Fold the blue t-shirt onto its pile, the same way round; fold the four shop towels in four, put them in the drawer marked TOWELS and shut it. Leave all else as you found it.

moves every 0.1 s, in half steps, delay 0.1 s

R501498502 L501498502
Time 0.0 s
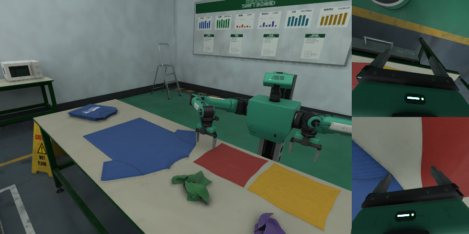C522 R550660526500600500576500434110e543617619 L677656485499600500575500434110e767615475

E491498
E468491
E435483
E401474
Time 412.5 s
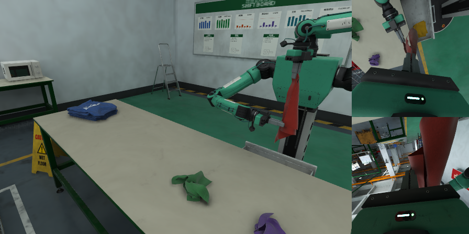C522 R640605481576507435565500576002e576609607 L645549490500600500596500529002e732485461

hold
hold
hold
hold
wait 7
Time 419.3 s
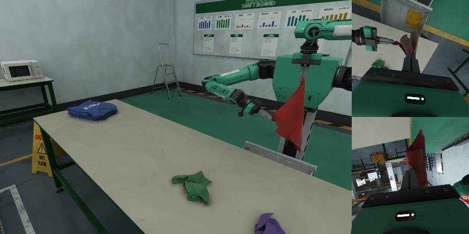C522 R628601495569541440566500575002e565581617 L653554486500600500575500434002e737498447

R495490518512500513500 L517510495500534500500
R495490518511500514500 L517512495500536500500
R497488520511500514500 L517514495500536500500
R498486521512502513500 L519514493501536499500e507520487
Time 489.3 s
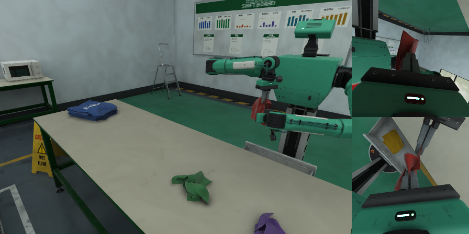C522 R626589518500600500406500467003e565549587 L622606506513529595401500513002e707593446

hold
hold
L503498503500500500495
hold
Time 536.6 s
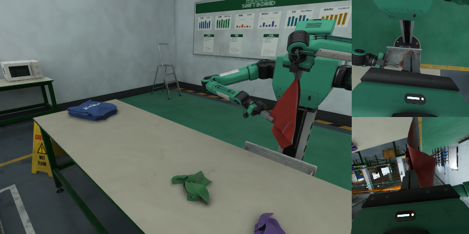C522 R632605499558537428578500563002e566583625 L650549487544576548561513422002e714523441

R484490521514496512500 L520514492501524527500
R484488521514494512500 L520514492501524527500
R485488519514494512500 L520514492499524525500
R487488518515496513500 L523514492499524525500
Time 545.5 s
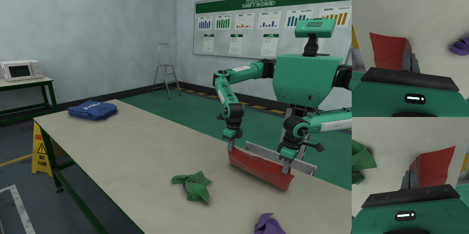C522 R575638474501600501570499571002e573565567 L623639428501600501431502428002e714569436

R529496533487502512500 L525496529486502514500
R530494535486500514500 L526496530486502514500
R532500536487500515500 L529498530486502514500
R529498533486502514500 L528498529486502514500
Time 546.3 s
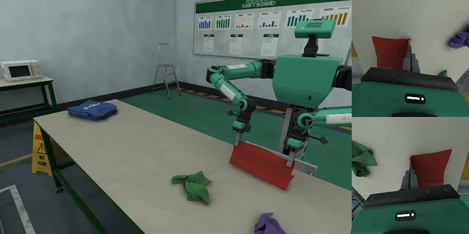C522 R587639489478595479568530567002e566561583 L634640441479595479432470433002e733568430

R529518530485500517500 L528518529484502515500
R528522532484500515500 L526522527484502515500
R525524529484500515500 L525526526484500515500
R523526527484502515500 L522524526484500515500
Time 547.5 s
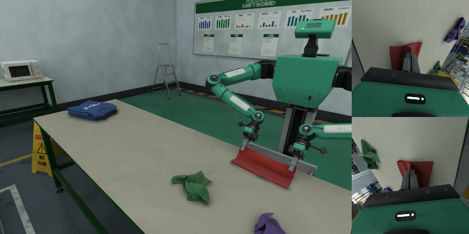C522 R600658502452574453553567551002e568580588 L646659454451574453447432449002e745588433

R506518506493500507500 L506520506494500506500
R503508503 L503510503497500503500
hold
R501500501
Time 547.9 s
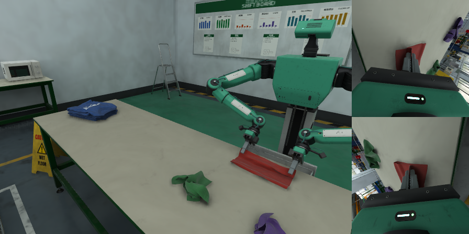C522 R601661502449570450550572548002e568583588 L646662455449570450450428451002e745591434

hold
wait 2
R503498503497500503500 L504500504497500503500
R504500504496500504500 L506500506496498504500
R506504506494500506500 L510502507494498506500e500506503
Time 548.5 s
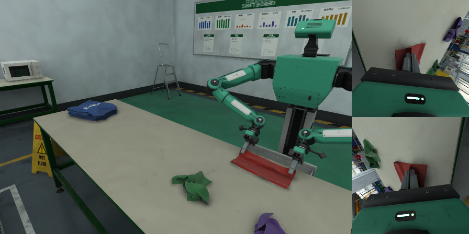C522 R601661502448569449550573548002e569584588 L647663455448569449451427452002e746592434

R506504506493500507500 L511504512493500507500
R506504506493500510500 L511504512491500508500
R507504507493500510500 L511504512491500508500
R506504506491500508500 L513504510491500508500
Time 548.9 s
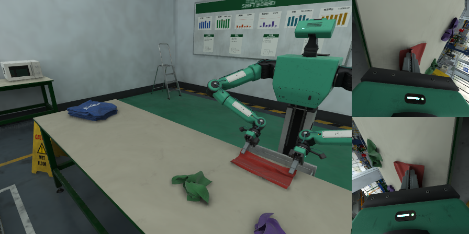C522 R602663503444563446545577544002e570587587 L649663457445563446455423456002e747594435

R506504506493500507500 L510504510493500507500
R504502507494500506500 L508502509494500506500
R504502504496500504500 L506500506496500504500
R501500501
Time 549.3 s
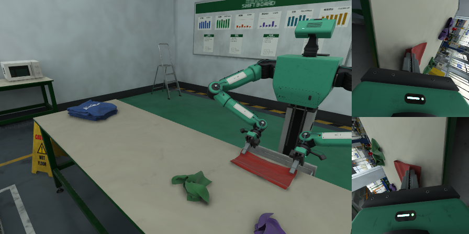C522 R603664504442558443542581540002e571590587 L651665459442558443458419460002e748597436

L501498501
hold
hold
R501496501500500500506 L503496503500500500506
R503494503500500500512 L503494503500500500512
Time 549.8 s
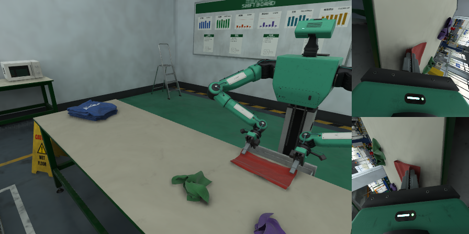C522 R603664504441557443541582540006e571590587 L651664459442558443459418460006e748597436

R503492503 L501494501
R503496506 L503494503
R508496509501500499500 L508494509
R515496516501500499504 L515496516501500499504
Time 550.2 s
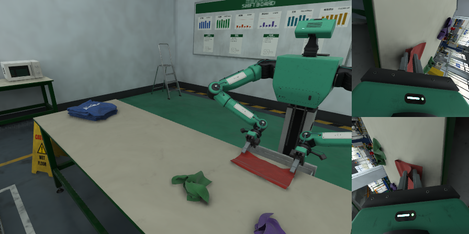C522 R603663505441558443541582540014e571589588 L651664459442558443459418460014e748597436

R524494522503500497500e500498497 L524494522504500496500
R528492526504500496503e499496499 L528492526506500494503
R525488526507500493500e497494503 L526490525507500493500
R521488522510500490503e493490507 L522488523509500492503
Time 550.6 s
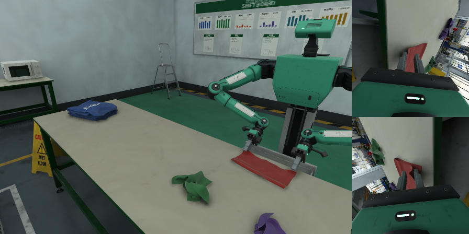C522 R609661510444562445544579543021e570589588 L657662464444562445456422457021e751596436

R515484519513500485500e491480508 L515484522512500486500
R511480517516500482500 L512480519516500482500
R508474517519500482500 L509474519517500481500e489464486
R510470516519500482505 L511470517519500482505
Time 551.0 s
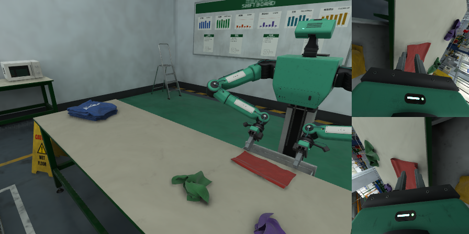C522 R611658513450572452552569550024e568583590 L659659468451572451448431450024e750591434

R507468516516500482500 L507468516517500483500
R504468513513502485500 L504468513515500483500
R503474509512500489500 L501472510510500487500
R500480506509500492500 L500478508509500492500
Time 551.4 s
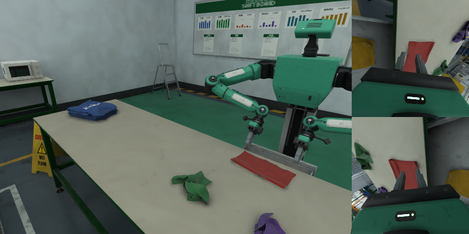C522 R612652516460582460559557557029e566577593 L660652471460583460441444442029e748585432

R500488503
R501496501501500499500
hold
R501498501
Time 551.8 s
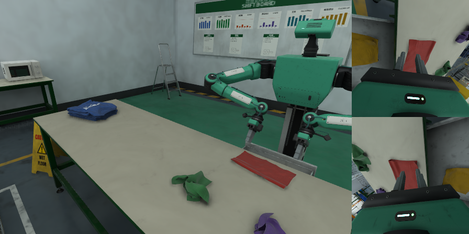C522 R612650516462585463561553559029e565575594 L660651471462585463439447441029e748584432

hold
L501498501
R497498500501498499500 L500496503501498499500
R492496494506492497500 L497494503503494500500
R485494490510486496503 L493492507506488500503
R478492485514480495500 L491492511508484500500
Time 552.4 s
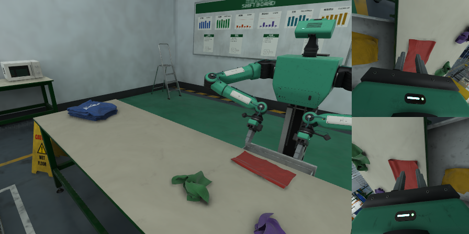C522 R611650515465586464559550563030e565573595 L660650472463585463441448438030e746585432

R473492484516476493500 L487490512511480500500
R475492482517476492500e493460504 L484492515513478502500
R476494484517476492500e496464498 L484492518511480500500
R478494485517476492500e499466493 L484494518511480500500
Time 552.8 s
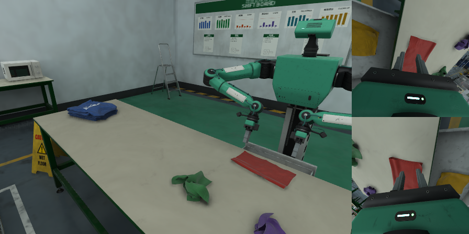C522 R605648512475592470549539578032e563565595 L656649474468588465452454426032e741587433

R478494485517476492503 L481494518510480502503
R479494484514476492500 L478496518510478502500
R481496485514474492500 L478496518511478500500e467510509
R482496487517474492500 L478496521511480500500e467508509
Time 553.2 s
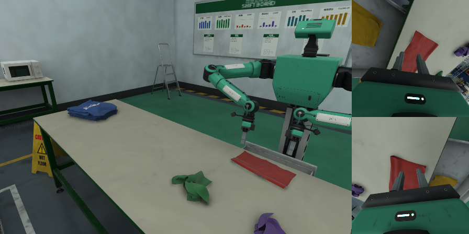C522 R600648508486597478534525591035e563560594 L651648478474591468466461415035e734590435

R482496487517476492500 L477496522511480500500e469512511
R483498488516476493500 L477498522511480500500e469516513
R486498488516476493503 L474498522511480503503e471516514
R487498490517476492500 L473498523511480503500e470516515
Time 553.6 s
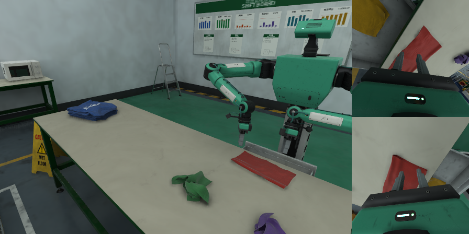C522 R596648505495599489517512598038e564557590 L646648483477593473480468408038e728593438

R487498490516474493500 L474498522511478500500e466514516
R489498488514474495500 L474500525511478500500
R489500488510474496500 L471500525508476500500
R490500487504474496500 L471502525507474499500
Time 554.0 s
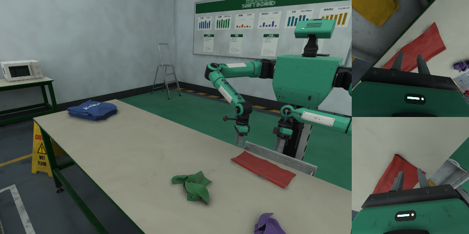C522 R593648503500600499501501600038e566558585 L640648487481595476493475403038e720596441

R490502487499474496500 L468502525507470499500
R489506488496474496500 L467504526507470499500
R489508488496472496500 L467508529506470497500
R490510487497472497500 L464510529506470497500
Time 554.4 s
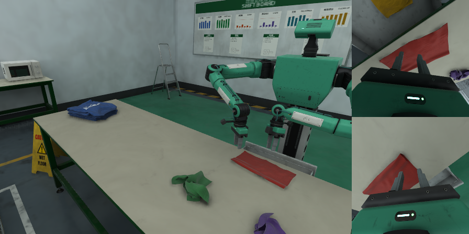C522 R591649500504600498481502598038e566560584 L633649492487597478514480403038e711601448

R493512487497474497503e505510487 L463512530507470499503
R495514489497474497500 L461512532507470499500
R495514489496474496500 L458514534507470499500
R496516490496472496500 L457516533507472499500
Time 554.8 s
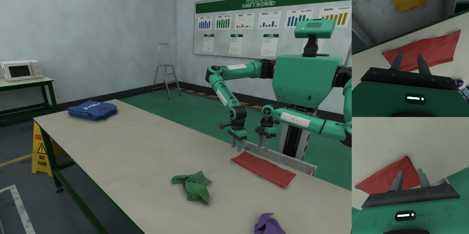C522 R589652496507600497460505591041e567562583 L623653499494598481538484409041e701606457

R496518490497472497500 L455518534507472499500
R499520490497474497500 L454518536504470499500
R499518490497476497500 L457518536504472499500e457508547
R499516493497476497500 L460516533506474500500
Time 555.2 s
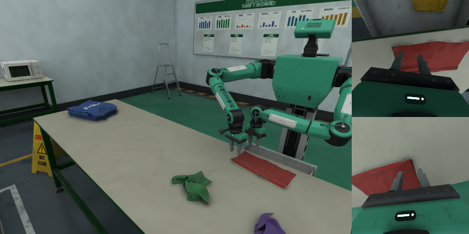C522 R588656494510599497445508583041e567566581 L614656506499599484555487417041e691609467

R500514494497480497500 L467514526506478500500
R502510496497486497500 L475510521504484499500
R503506497499490499500 L486506514503490500500
R503502500
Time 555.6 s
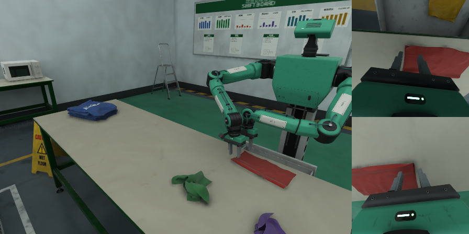C522 R587660493513599497434511574041e568569580 L607660511503599488567489426041e686610474

hold
hold
hold
hold
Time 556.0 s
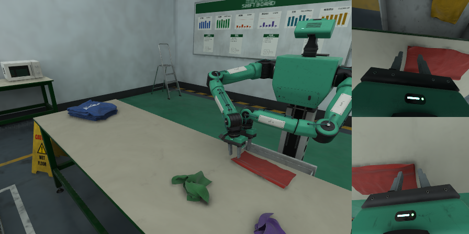C522 R587660493513599497433511574041e568569580 L607660511502599488567490426041e687610474

R504498499 L501498499
hold
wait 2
R501502501 L503502500
R501506501 L503506500
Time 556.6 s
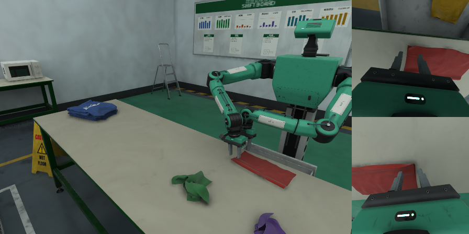C522 R587660493513599497433511574041e568569580 L607660511502599488567490426041e687610474

R500510500501502501500e505500487 L503512497501500501500
R500512500503502503500e506502486 L501516499
R500514500e506508486 L503518500501502501500
R500516503501502501500e504512493 L503518500501502501500
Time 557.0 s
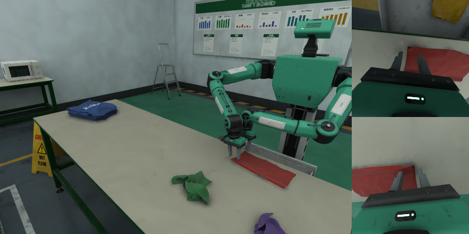C522 R587662493512599498434509574041e569570578 L606663511502599489567490426041e687612474

R499514501500502503500 L503516500503502503500
R500512500 L503514500
R501510501501500501500 L504510499
R501506501 L501506499
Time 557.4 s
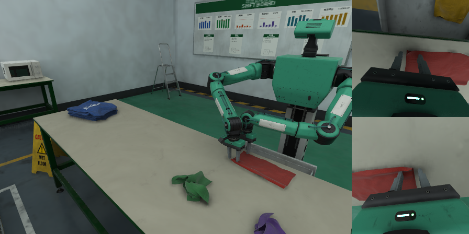C522 R586666493511599499434508575041e569571578 L607667510500599490566492425041e689613474

L501502499
hold
hold
hold
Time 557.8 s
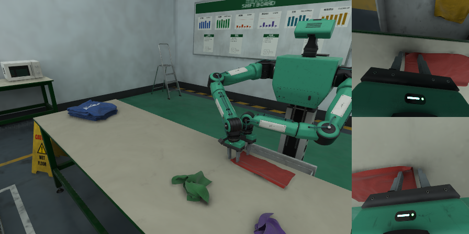C522 R586666493511599499434508575041e569571577 L607668510500599490566492425041e689613474

L501500501
L501502501
L503502500
L503502500
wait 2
R503500497500500500494 L506502497499500499494
R506500494499500499487 L507502496499500499487
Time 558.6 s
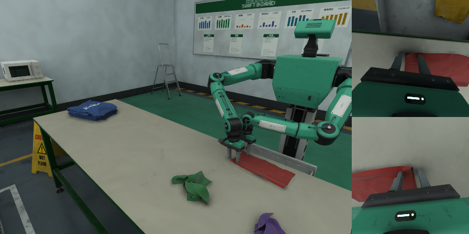C522 R586666493510599499434507575041e569571577 L607668510500600490566493425041e689614475

R509498492494500497500 L509502492497500497500
R510498493494500497490 L510500490494500497490
R510498493494500494490 L510502490492500494490
R509498495493500493494 L510500490490500493494
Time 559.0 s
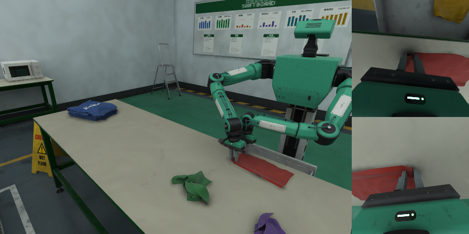C522 R587666492513599496435512575018e569573578 L608668509502599487566489425019e688613474

R507498496489500491500 L510502490487500490500
R507498493487500490493 L510500490486500488494
R507498493489500491500 L510502490487500490500
R506502494492500494503 L509500492493500493500
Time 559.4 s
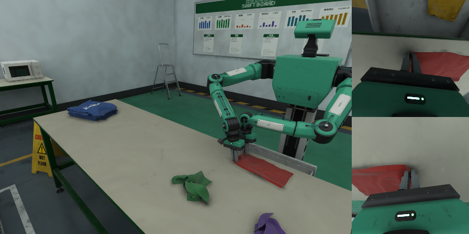C522 R589666491520597488436522573005e568575582 L609668508509597479564478427007e685611476

R504500496 L507500493496500496500
L507502496
hold
R503500500500500500495
